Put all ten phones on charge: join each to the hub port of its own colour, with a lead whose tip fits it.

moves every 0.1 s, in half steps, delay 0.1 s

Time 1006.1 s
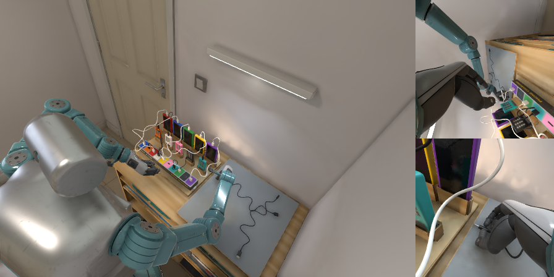C545 R544756434469591526563499578005t518532605i518561607m506543573e520705334 L461702403559561552434500575016t515475624i515432626m507457574e357657434

Rt499496502i499503501
hold
Rt499500501i500498500
Rt500503501i501495500
hold
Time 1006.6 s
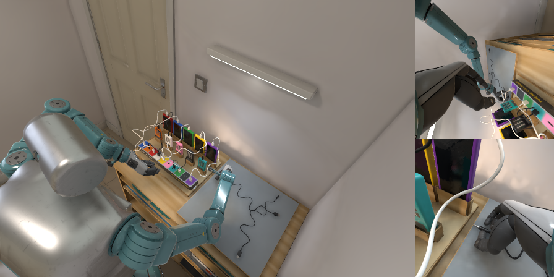C545 R544755434469591526563499578008t518530606i518564608m506543574e520705334 L461702403559561552434500575016t515475624i515432626m507457574e357657434

Rt500504500i501495500
Ri500495500
Ri500495500
Rt499503500i500495500
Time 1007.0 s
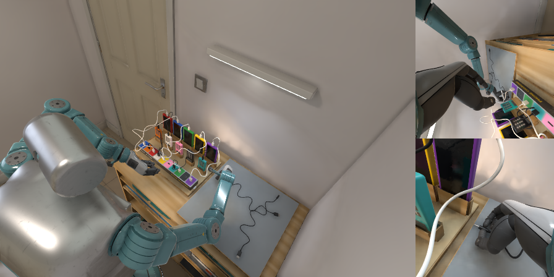C545 R543755434469591526563499578002t518533606i519557608m506543574e520705334 L461702403559561552434500575016t515475624i515432626m507457574e357657434

Rt500503500i501495500 L500500500
Rt500499500i500499500
Rt501508496i502492495m500500499
Rt501517490i503485489m500500497
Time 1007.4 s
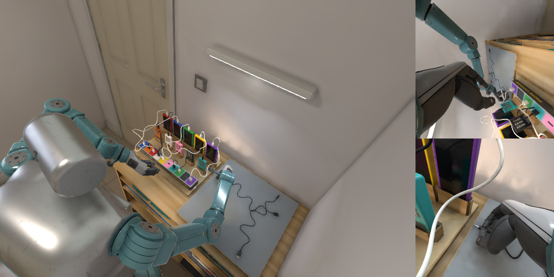C545 R544755434469591526563499578000t518534606i519554608m506543574e520705334 L461702403559561552434500575016t515475624i515432626m507457574e357657434

Rt502523485i504480484
Rm500500497
R501498499t503523485i505478483m500500497
R500490497m500500497
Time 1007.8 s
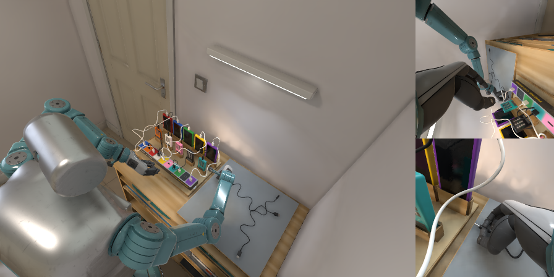C545 R543755434469591526563499578000t518537605i519554607m506544571e520705334 L461702403559561552434500575016t515475624i515432626m507457574e357657434

R497478500t503521486i505479484m500500497
R494468506t503518489i504483487m500500497
R491460508t502514492i503486490m500500497
R490460507t501510495i502489493m500500497
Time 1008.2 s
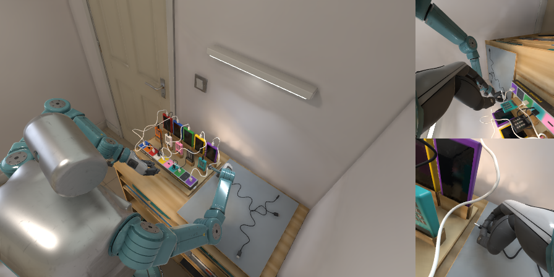C545 R543750435469591526563499578000t518537606i519553608m506544567e521704334 L461702403559561552434500575016t515475624i515432626m507457574e357657434

R493474504m500500497
hold
hold
Ri501489492m500501499
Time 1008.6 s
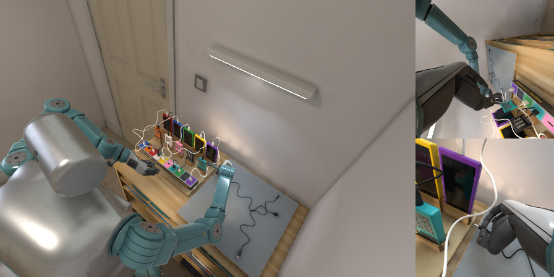C545 R541746436469591526563499578000t518536606i520553608m506544563e522703334 L461702403559561552434500575016t515475624i515432626m507457574e357657434

hold
hold
hold
hold
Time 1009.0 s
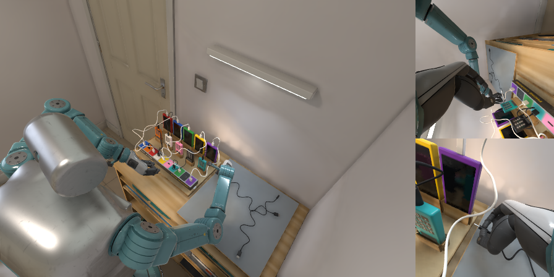C545 R541746436469591526563499578000t517536606i519553608m506545563e522703334 L461702403559561552434500575016t515475624i515432626m507457574e357657434

hold
R501498499500498500500 Lt500495500i500506500
R506494497 L501502499
R510488493500496500500 L503504497501502499500i500506500
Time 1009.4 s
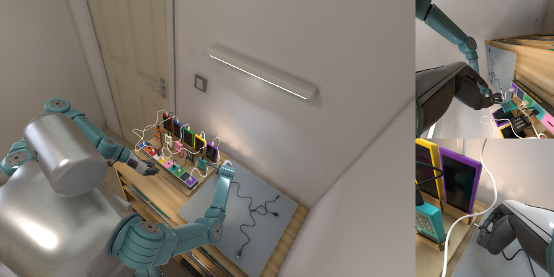C545 R542746435468591526562499578000t517536606i519553608m506545563e522703334 L461702403559561552434500575013t515473624i515434626m507457574e357657434

R513484490500494500500 L503504497t500496500i501506500
R516480487499492499500 L504504496500502497500i501506500
R518474485499490499500 L506504494501502496500t500496500i501506500
R521468482499488499500 L507506493501502496500t500496500i500503500
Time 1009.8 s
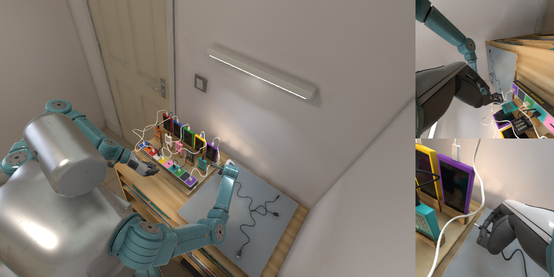C545 R545741433467592523557500582000t517536606i519553608m506545563e525701332 L462703402562560551436501576003t515468624i516442626m507457574e358659434

R524462479499486499500t502511494 L506506492503502494500t500496500
R524454476500486497500 L506508492503502494500t500496500
R526450475499484496500e531470483 L507508490503504494500t500495499i501506498
R528444472499480496500e531466486 L510510490504504496500t500499500i500501500
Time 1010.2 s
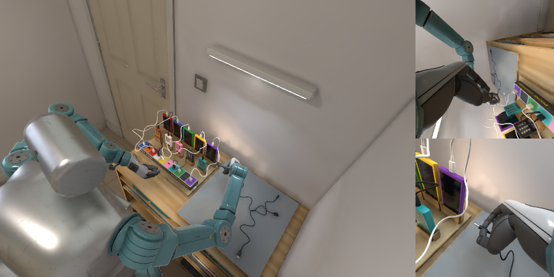C545 R549733428467592520550499587000t518536606i519553608m506545563e529698330 L463704400564557551437501577000t516464624i516444626m507457574e358662434

R531438469497478494500 L511510489504504493500t500499500i500499500
R531430466499476493500 L513512487504504493500
R530424465497476491500 L511512486506506492500
R531420463497474491500 L514514486506506492500
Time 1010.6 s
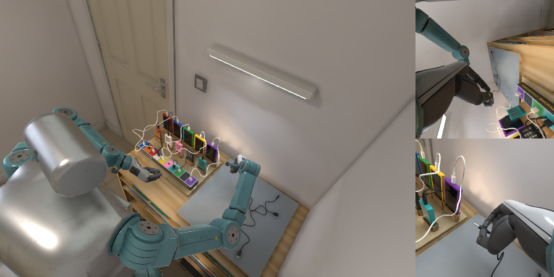C545 R556719421469594514535498594000t518536606i519553608m506545563e535691327 L466707397568552551439502579000t516462624i516444625m507457574e360668433

R531418463497474491500 L514514486506504492500
R530418465497474491500 L514514486506504492500
R526416466497472489500 L513514485506506492500
R520414466499472487500 L513514487503506492500
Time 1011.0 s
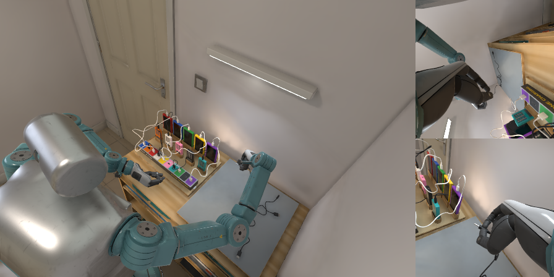C545 R562702413474596507516498599000t518536606i519553608m506545563e540681327 L469709394573545550443502582000t516462624i516444625m507457574e362674432

R514414466499472487500 L513514487503506492500
R509414466499474487500 L513514485506506492500
R506414466500474486500 L513514485506504492500
R500414466501474487500 L514512486506504492500
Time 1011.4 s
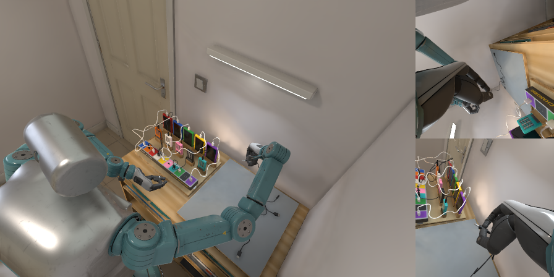C545 R566684406483599502495497600000t518536606i519553608m506545563e543670328 L472712391578539549446503584000t516462624i516444625m507457574e363681429

R496414467501472487500 L514512486506506492500
R492416469503472486500 L514514486506506492500
R486416469504474487500 L514514486503506492500
R478420469504474487500 L513514487503504492500
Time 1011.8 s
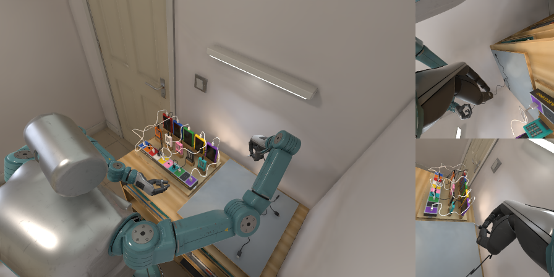C545 R564663398494600502473496596000t518536606i519553608m506545563e545659328 L476715388583532547450503587000t516462624i516444625m507457574e365689426

R470424467504474487500e504460490 L514514486506504492500
R461430469504476487500e507460476 L514514486506506492500
R454434467506476489500e509460469 L514514486506506492500
R444440469506476489500e507466465 L513514485506506492500
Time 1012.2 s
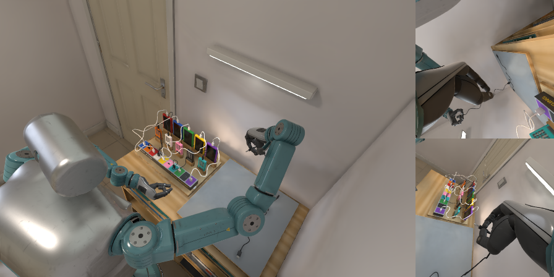C545 R558649392503600505457497590000t518536606i519553608m506545563e545652326 L478717385586526545453503588000t516462624i516444625m507457574e366693423

R437446470506478489500t502513493i503487491e506470463 L514514486506506492500
R429454468507478490500t503516491i504485489e506474463 L513512487503504492500
R424458468506478492500t503518489i504483487e503478469 L513512487503504492500
R421464468506480492500t504520487i505481485e502484479 L514514486506506492500
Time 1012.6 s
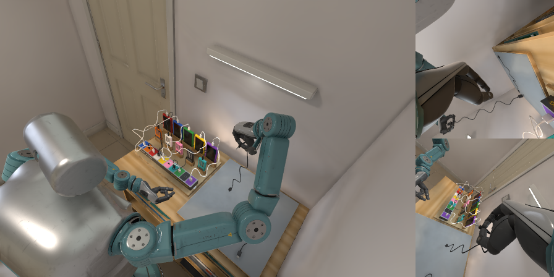C545 R544638385510599511442497582000t518536606i519553608m506545563e547645318 L481720382589519542456503590000t516462624i516444625m507457574e366699419

R420470470504482493500t503522485i505479482 L514514486506506492500
R421476471504484493500t503523485 L513512487504504493500
R422480473506484494500 L511512489504504493500
R427486474504486496500 L510510490504504493500
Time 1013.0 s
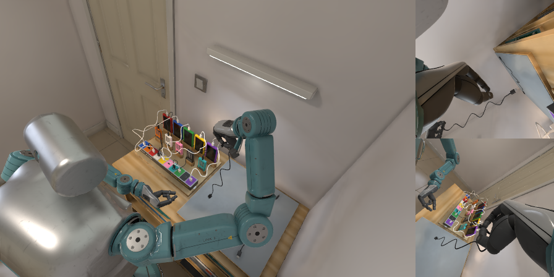C545 R527632379515598516432498573000t519537606i519553608m506545563e547642316 L484722379591512539460502592000t516462624i516444625m507457574e367705414

R429492477501488496500 L510510490503504494500
R435494480501490496500 L509508492503502494500
R442496481503490497500 L506508492503502497500
R449496483503492497500t502519488i505481485m500501499 L506506494503502497500
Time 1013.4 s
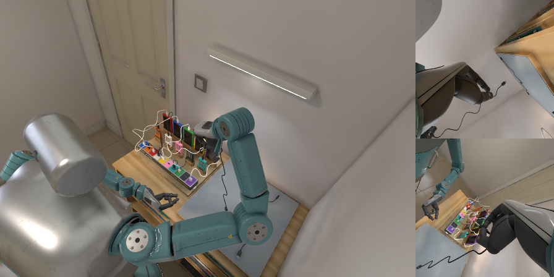C545 R513630374517597520426499567000t519537606i519553608m506545563e547641316 L486724377592507537462501593000t516462624i516444625m507457574e367710409

R458498486503494497500t501515491i504484488m500501498 L507506496501502496500
R466498488501494499500t501511494i503487491 L504506496501502496500
R473498493t500510495i502489492 L504504496
R482498496500496500500m500500501
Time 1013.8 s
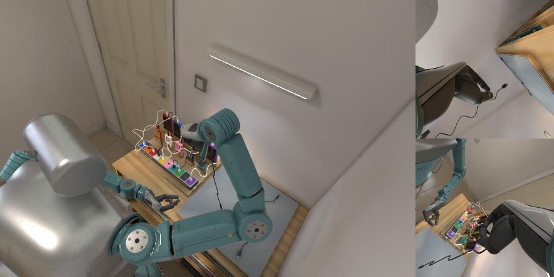C545 R504630371518596522423500564000t519537606i519553608m506546561e546640318 L488725376593504536464501593000t516462624i516444625m507457574e367713406

R487500496 L501500499
hold
L500500500501502499500
hold
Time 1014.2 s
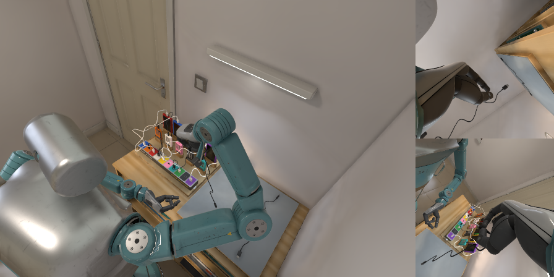C545 R502630371518596522422500563000t518536606i521553608m506546562e546639318 L488725376593504536464501593000t516462624i516444625m507457574e367714405

L500500500500500500500
hold
L500500500
hold
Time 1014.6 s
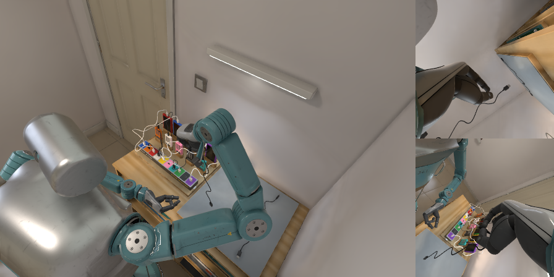C545 R502630371518596522422500563000t518536606i521553608m506546562e546639318 L488725376593503536464500593000t516462624i516444625m507457574e367714405

R500498500501500499500
hold
hold
hold
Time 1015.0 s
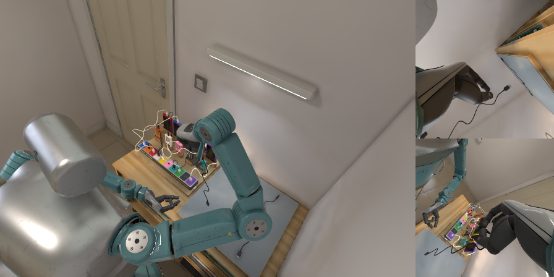C545 R502630371518596523422500563000t518536606i521553608m506546562e546639318 L488725376593503536464500593000t516462624i516444625m507457574e367714405

hold
Rt502510494i501488491
hold
hold
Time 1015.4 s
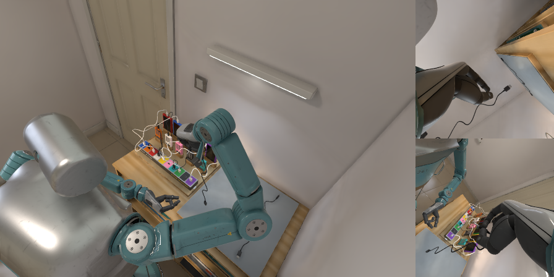C545 R502630371518596523422500563000t519536606i520553608m506546562e546639318 L488725376593503536464500593000t516462624i516444625m507457574e367714405

Ri502489492
hold
hold
hold
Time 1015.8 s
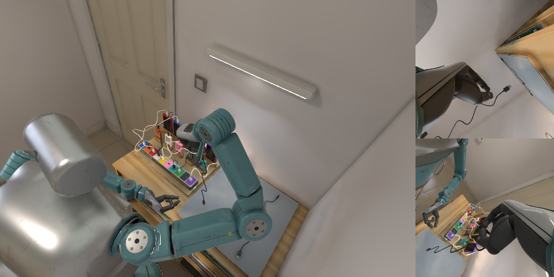C545 R502630371518596523422500563000t519536606i520553608m506546562e546639318 L488725376593503536464500593000t516462624i516444625m507457574e367714405

hold
hold
hold
hold
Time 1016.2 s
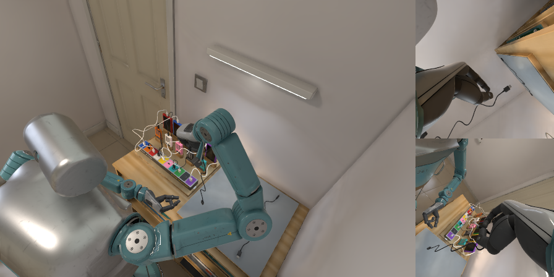C545 R502630371518596523422500563000t519536606i520553608m506546562e546639318 L488725376593503536464500593000t516462624i516444625m507457574e367714405

hold
hold
hold
hold
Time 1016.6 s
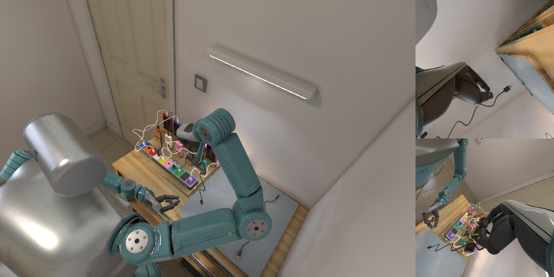C545 R502630371518596523422500563000t519536606i520553608m506546562e546639318 L488725376593503536464500593000t516462624i516444625m507457574e367714405

hold
hold
hold
hold
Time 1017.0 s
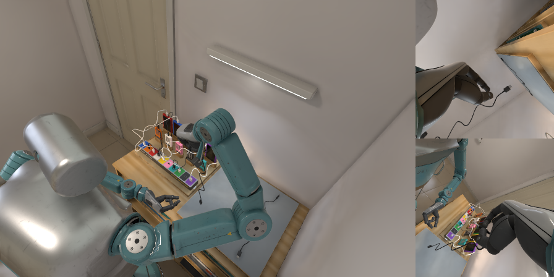C545 R502630371518596523422500563000t519536606i520553608m506546562e546639318 L488725376593503536464500593000t516462624i516444625m507457574e367714405

hold
hold
hold
hold
